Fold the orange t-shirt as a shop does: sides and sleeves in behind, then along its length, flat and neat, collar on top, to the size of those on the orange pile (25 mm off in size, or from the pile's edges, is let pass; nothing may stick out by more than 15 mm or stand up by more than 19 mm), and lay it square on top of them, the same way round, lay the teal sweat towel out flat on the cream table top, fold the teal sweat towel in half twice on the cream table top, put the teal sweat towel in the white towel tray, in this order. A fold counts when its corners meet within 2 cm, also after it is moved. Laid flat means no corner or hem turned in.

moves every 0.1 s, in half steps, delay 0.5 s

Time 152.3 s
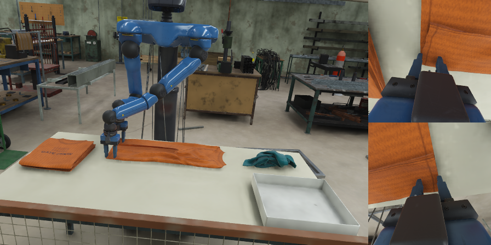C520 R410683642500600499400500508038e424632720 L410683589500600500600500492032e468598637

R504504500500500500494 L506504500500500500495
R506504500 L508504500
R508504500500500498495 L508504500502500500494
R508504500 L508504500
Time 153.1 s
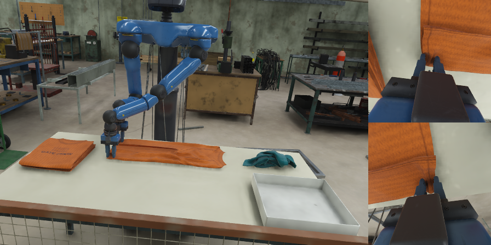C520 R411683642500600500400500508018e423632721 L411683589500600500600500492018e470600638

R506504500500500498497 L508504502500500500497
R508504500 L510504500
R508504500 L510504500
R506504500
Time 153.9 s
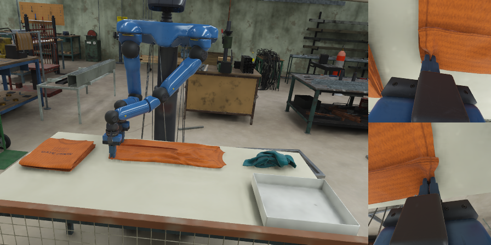C520 R414683641500600500400500508007e422632721 L413683589499600499600501492004e473605639

R504494500 L508492500498500500500
R508488500498500500500 L508488500
R508482500 L508484500498500500500
R508480500496500500500 L508480498496500500500
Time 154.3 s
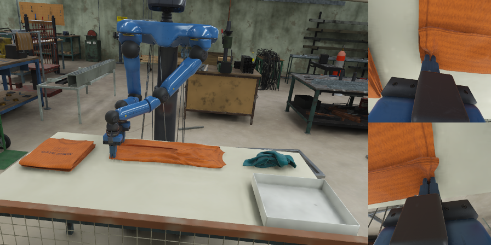C520 R414683641499600500400499508006e421633720 L414683589500600500600500492004e473604639

R508478500 L508480500496500500500
R508480500496500500500 L508480500496500500500
R508482500 L508480500
R506484500 L506484500498500500500
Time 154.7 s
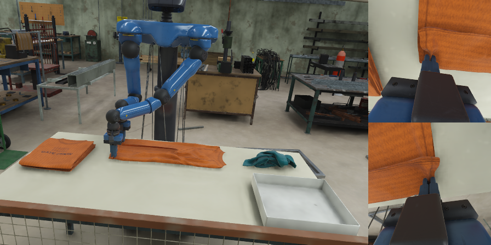C520 R415681641500600499400500508006e421632721 L415681589500600499600500492004e475608641

R504488500498500500500 L504488500
R502494500 L502494500
L502498500
hold
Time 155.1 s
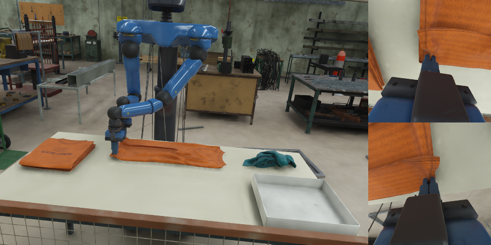C520 R417677641500600496400500508006e420632722 L417677589499600496600500492004e478611643

hold
hold
hold
hold
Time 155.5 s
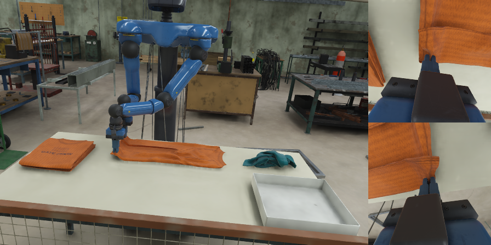C520 R418675641499600495400500508006e419632723 L417675589499600495600500492004e478612643

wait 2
R498506500 L496504500
R496512500502500500500 L494512500
R492516502504500500500 L492516500502500500500
R490520500504500498500 L490518500504500500500
R490520500504500498500 L490520500504500500500
R492520502504500500500 L492520502504500500500
R494518500 L492516502504500500500
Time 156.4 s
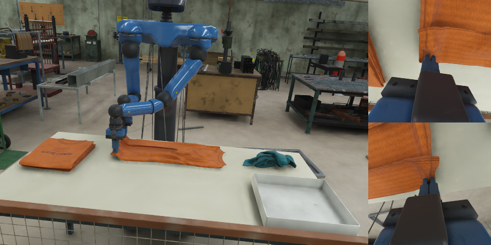C520 R417676641499600496400500508006e420632722 L417676589500600495600500492004e478611643

R494514500502498500500 L494512502
L498506500
R500502500502500500500 L500502500
R500500500
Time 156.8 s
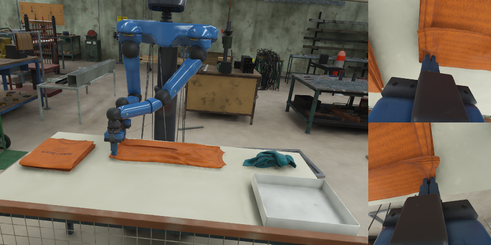C520 R415680641500600498400500508006e421632721 L415680589500600498600500492004e476608641

hold
hold
L500500500502500500513
hold
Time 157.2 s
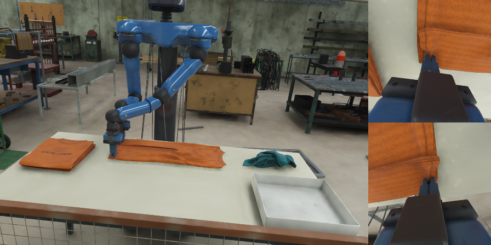C520 R414682641500600500400500507006e421632721 L414682589500600500600500492004e474605640

hold
hold
hold
hold
hold
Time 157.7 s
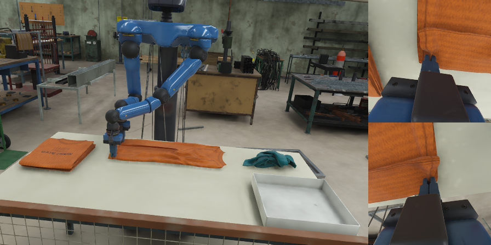C520 R414682641500600500400500507006e421633720 L414682589500600500600500492004e473605639

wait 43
L500500500500500500514
L496500500
L490500500500500500528
L486498502
L486496502500500500533
L486494500
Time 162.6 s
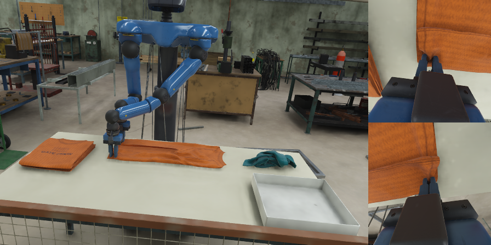C520 R414683641500600500400500507006e421633720 L414682589500600500600500492017e473605639

L488488500
L492484502
L492480500
L496486500
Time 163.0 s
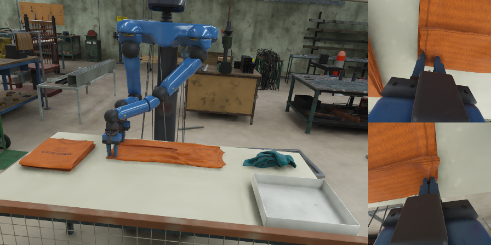C520 R414683641500600500400500507006e421633720 L412682589500600500600500492040e471602638

L498494500
hold
hold
hold
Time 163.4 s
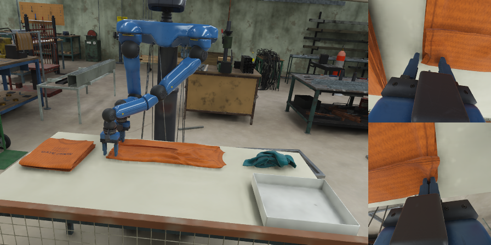C520 R414683641500600500400500507006e421633720 L409679589500600500600500492052e469600638

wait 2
R500498500e500506500 L500498500e502510502
Re500516500 Le504524504
Re500526498 Le504536506
Re500532496 Le504540506
Re500536494 Le504542504
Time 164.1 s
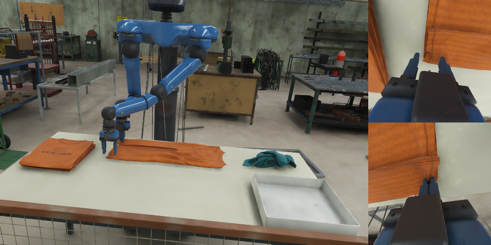C520 R414683641500600500400500507006e421633720 L409678589500600500600500492052e469600638

Re500536494 Le502538504
R500500500e500530494 L500500500e502532502
Re500522496 Le500522502
hold
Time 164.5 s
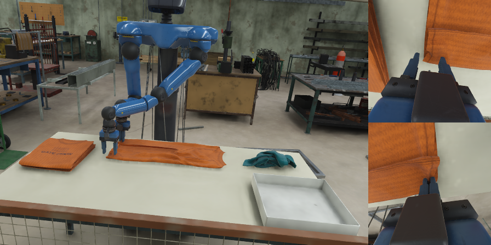C520 R414682641500600500400500507006e421638720 L409678589500600500600500492052e470607639

hold
hold
hold
hold
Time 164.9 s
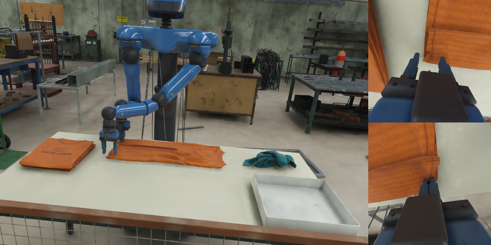C520 R414682641500600500400500507006e421644718 L409678589500600500600500492052e471614639

hold
hold
hold
hold
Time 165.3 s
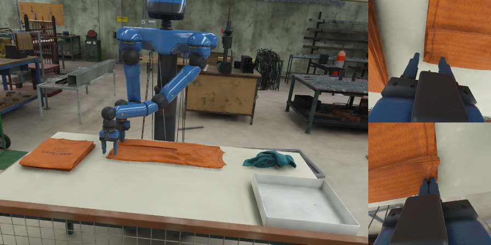C520 R414682641500600500400500507006e421644718 L409678589500600500600500492052e471614639

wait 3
L500500502500500498500
L500500504498500496500
L500502504498500494500
L502504504500500492497
L502504502500500492500
L502506502500500494500
L502508502500500494500
L500510502
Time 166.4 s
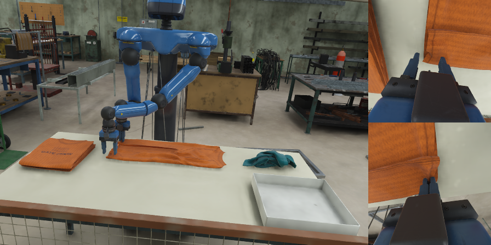C520 R414682641500600500400500507006e421644718 L409678590502600500600498492052e471614640

L500512500498500498500
L500516500
L500516500
L500514500
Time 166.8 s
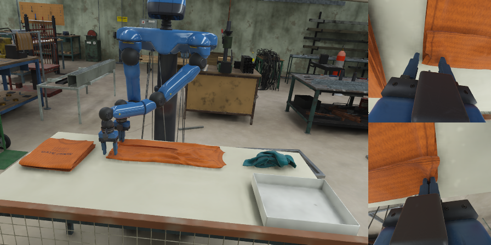C520 R414682641500600500400500507006e421644718 L409680590508600500599492492049e468610639

hold
L500504500
hold
hold
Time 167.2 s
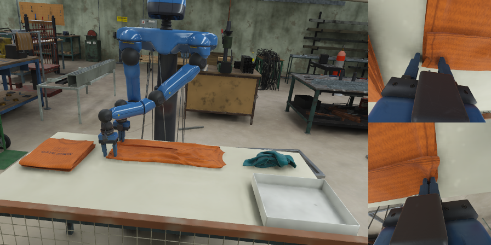C520 R414682641500600500400500507006e421644718 L409683591509600499599491492049e467609639

L500504500500500500495
hold
hold
hold
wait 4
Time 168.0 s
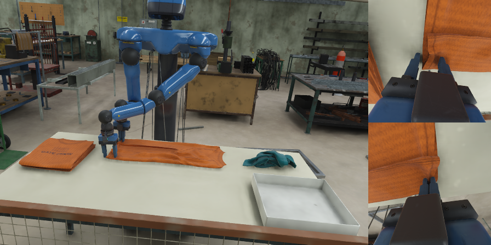C520 R414682641500600500400500507006e421644718 L409684590509600499599491492048e466608638

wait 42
L502504500500500500494
L504504500500500498500
L506504500500500498493
L508504500500500498500
L508504500500500496493
L510504500
L508504500500500498493
L508504500
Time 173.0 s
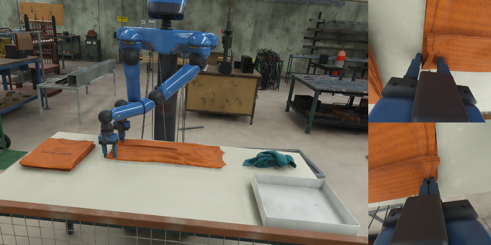C520 R414682641500600500400500507006e421644718 L409684590509600499599490492039e466608638

L506504500500500498494
L508504500500500496500
L506504500500500498495
L508504500500500498500
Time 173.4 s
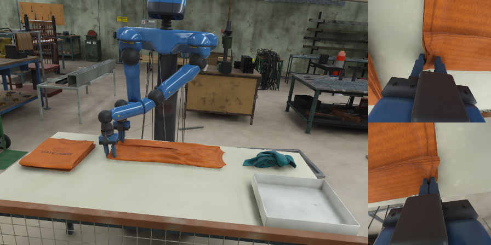C520 R414682641500600500400500507006e421644718 L411684590511599498599489492024e466608638

L508504500502500498494
L508504500
L508504500500500500497
L508504500
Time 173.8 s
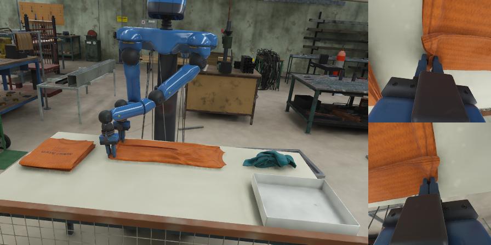C520 R414682641500600500400500507006e421644718 L412684590513599498599487492018e466608638

L506506502500500500497
hold
L504504502
hold
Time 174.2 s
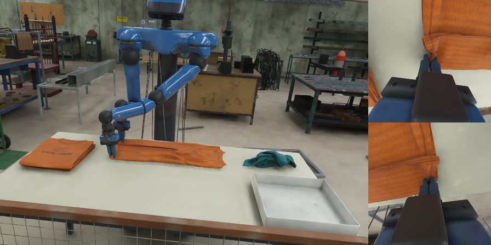C520 R414682641500600500400500507006e421644718 L413684590514599499599486492008e467609639

hold
hold
hold
R508492500498500498500 L508496500500500498500
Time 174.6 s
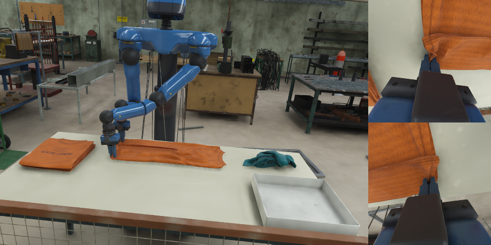C520 R414682641500600500400500507006e421644718 L414684590514599498599486492007e468610639

R518484499496500494500 L516486500498500498500
R522480499494500492500 L522478499496500498500
R526478499494500492500 L524476499496500498500
R530476499494500492500 L526474499496500496500
R532476497492500490500 L530472497494500496500
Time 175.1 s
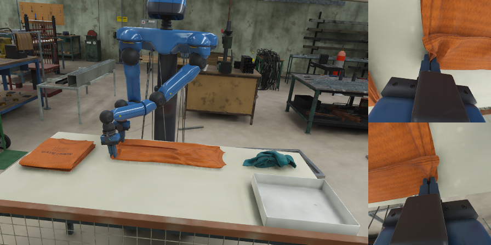C520 R415682641501600500400501507006e421644718 L414683590514599498599485492007e468611639

R534478497492500490500 L534474497494500498500
R538478499492500492500 L536476497494500500500
R544476499492500492500 L540476497494500502500
R546476497492500492500 L544474497494500502500
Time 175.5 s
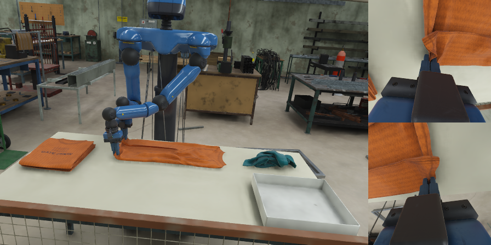C520 R420677641506600495400507507006e420644720 L419678590516599495598484493007e473618642

R548478497492500490500 L546476497494502502500
R550480496492500490500 L548478497492502502500
R552480496492500492500 L550480496492500502500
R552484498490500492500 L552482496494500502500
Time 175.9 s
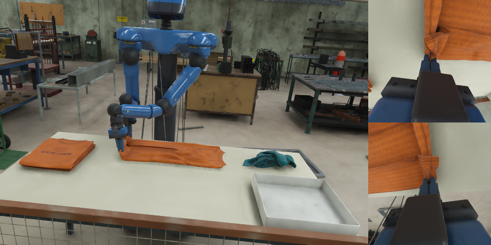C520 R429672641512599489401513507006e417643722 L427672589516598490598484494007e479625645

R552488496492500490500 L552486494494500502500
R552490496494500490500 L550488494494500504500
R552490496494500490500 L548492495494502506500
R550492496494500492500 L546494497496502506500
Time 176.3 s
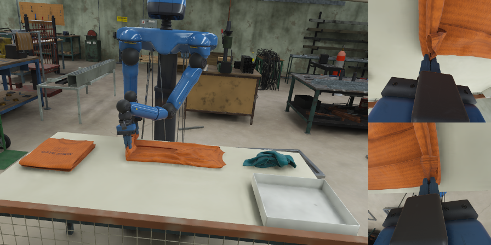C520 R440667640518597482402519506006e412643721 L438667588513598485599485494007e487631649

R548494499496500492500 L546494497496500508500
R546494499496498492500 L544494497496500508500
R544494497496498492500 L542494495498502506500
R540496497498500492500 L538496495498502506500
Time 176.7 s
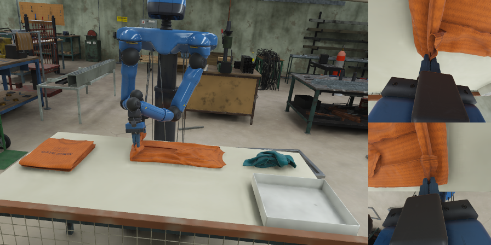C520 R450665639523595477403525505006e408643719 L448665587510598481599488494007e493635651

R538498497498500494500 L534498497496500506500
R534498497498498494500 L532498497496500506500
R530498499498498494500 L530498497
R526498499498500496500 L524498499498500504500
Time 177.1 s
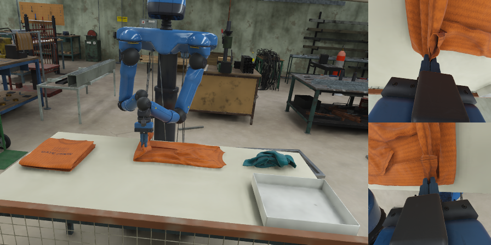C520 R462664638529592474405531503006e404644714 L459663586504597478600494493007e502640655

R514498500 L512498500
R504498500 L504500500
R500498500500500498500
L500500500
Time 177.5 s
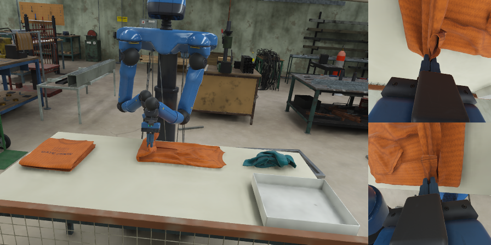C520 R469663638533590472406535502006e404645710 L466663586500597476600498493007e508642658

hold
hold
L500498500
R500494502 L500492500
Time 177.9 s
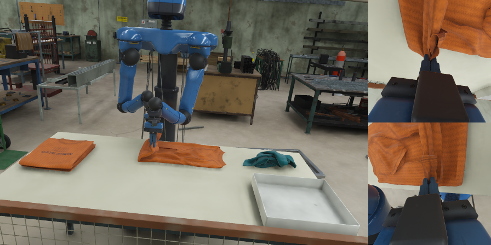C520 R471663638534590472407536502006e405646709 L468663586498597475600500493007e509643659

R500482502e498482500 L500482500e500482498
R500468500e498466500 L500468500e500466500
R500458500e500458500 L500458500e500458500
R500450500e502460496 L500450500e498458496
R500450500e502460496 L500450500e498458496
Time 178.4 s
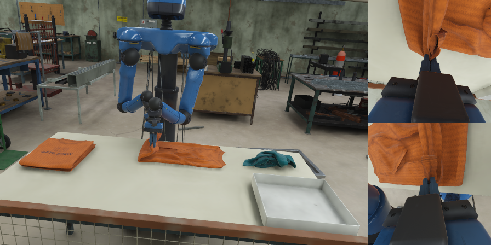C520 R471663638534590472407536502006e405645709 L468663586499597475600500493007e509643659

R500456500e500460498 L500458500e500460500
R500460500e500460500 L500462500e500460500
R500460500e500460500 L500460500e500460500
R500462500e498460500 L500462500e500460500
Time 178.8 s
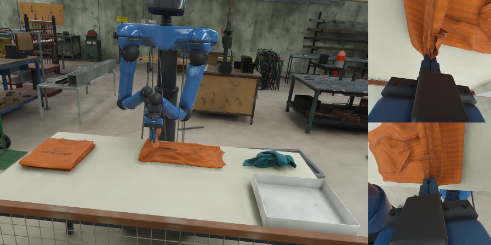C520 R471654638534590472407536502006e405637709 L468653586499597475600500493007e508634658

R500462500e498460500 L500462500e500460500
R500462502e498460500 L500460502e500460500
R500462502e498460500 L500460502e500460500
R500460500e498460500 L500460500e500460500
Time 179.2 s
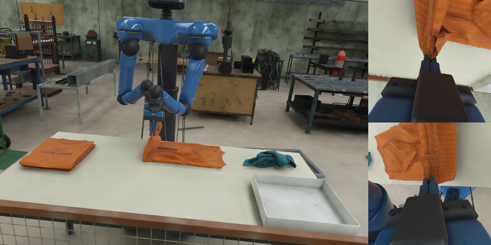C520 R471644638534590472407536502006e405629708 L468644586499597475600500493007e508625658

R500458500e500460498 L500460500e500460500
R502460500e500460500 L500460500e500460500
R502462500e498460500 L500462500e500460500
R500468500e496458504 L500470500e502462504
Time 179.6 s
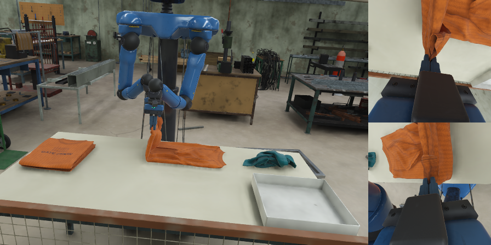C520 R471636638534590472407536502006e405620708 L468635586499597475600500493007e508617658

R500480500e494466506 L500480500e504470504
hold
hold
hold
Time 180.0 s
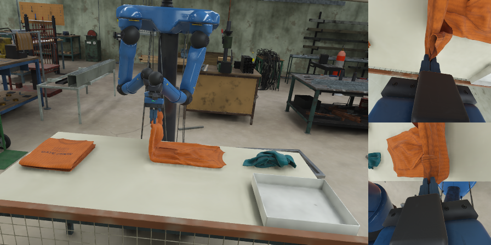C520 R471628638534590472407536502006e405613708 L468627586499597475600500493007e508610658

R500498500
hold
hold
hold
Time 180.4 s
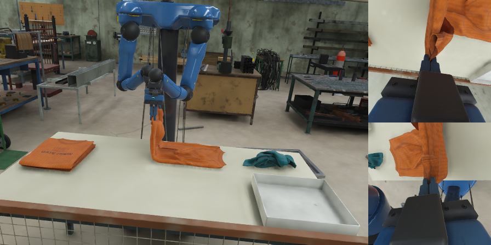C520 R471625638534590472407536502006e404606709 L468624586499597475600500493007e509604659

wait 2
B500503500
B500511500
B500523500
B500535500
B500544500
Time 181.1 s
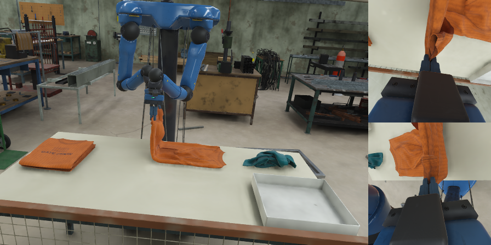C520 R471625638534590472407536502006e405607709 L468624586499597475600500493007e509604659

B500550500
B500551500
B500548500
B500541500
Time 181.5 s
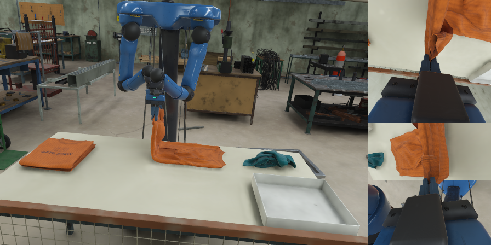C520 R474625637535589472407537502006e409607709 L471624585499597475600499493007e513604658

B500532499
B500521499
B500509500
hold
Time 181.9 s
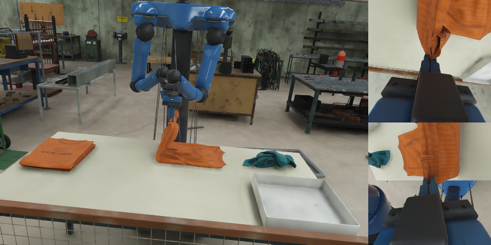C520 R497625636534590472407536502006e430607707 L494624584498597475600500493007e534604657

hold
hold
hold
hold
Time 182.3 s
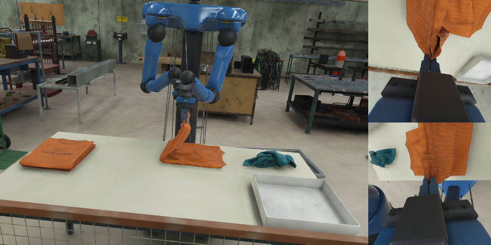C520 R513625634534590472407536503006e446607706 L510624583498597475600500492007e550604655

hold
hold
hold
hold
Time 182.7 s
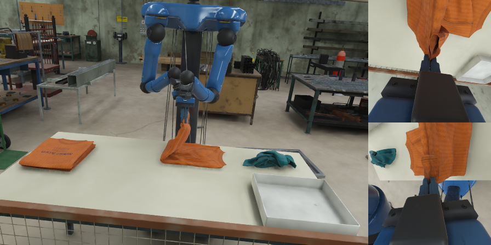C520 R511625635534590472407537503006e445607706 L508624583499597475600499493007e549604655

hold
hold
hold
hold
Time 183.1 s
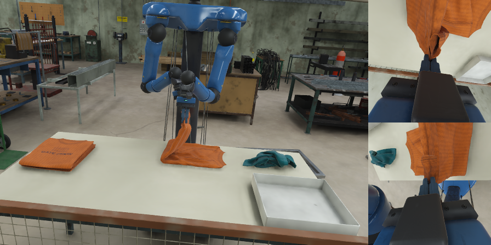C520 R512625635534590472407536502006e446607706 L509624583498597475600500493007e550604655

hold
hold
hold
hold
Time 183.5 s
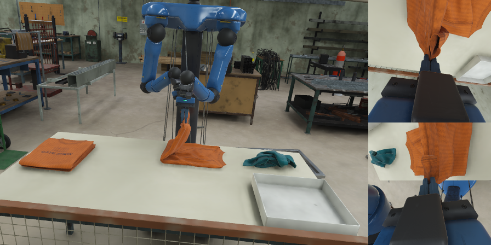C520 R512625635534590472407536502006e445607706 L508624583499597475600500493007e550604655

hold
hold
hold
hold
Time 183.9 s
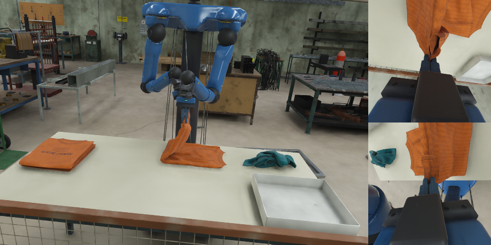C520 R512625635534590472407536502006e445607706 L509624583499597475600500493007e550604655

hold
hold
R506504500 L506504500500498502500
R510508500504500498500 L510510500502498504500
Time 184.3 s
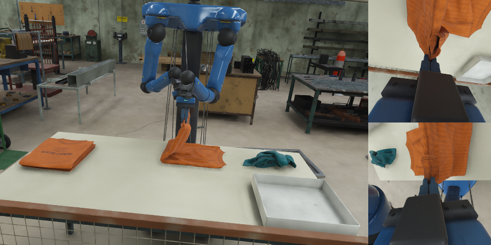C520 R512625635534590472407536502006e445607706 L509624583499597475600500493007e550604655

R514512500506498498500 L514514500502496504500
R518516499506498498500 L518516499502496504500
R520516499504498496500 L520518499502496506500
R520516499506498496500 L520518497502496506500
R520516499506498496500 L518516497504494506500
R518516499506498498500 L518516499504496506500
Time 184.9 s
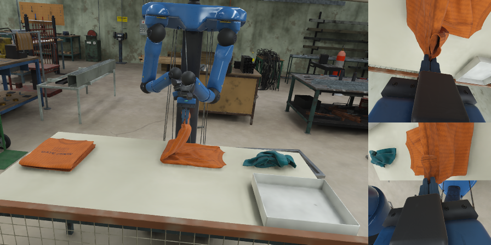C520 R513626634535590473407537503006e446607705 L510625583497597476600501494007e551605656

R516512499504498498500 L516514499502496506500
R512508500504498498500 L512512500
R506506500 L506506500500498502500
R502502500
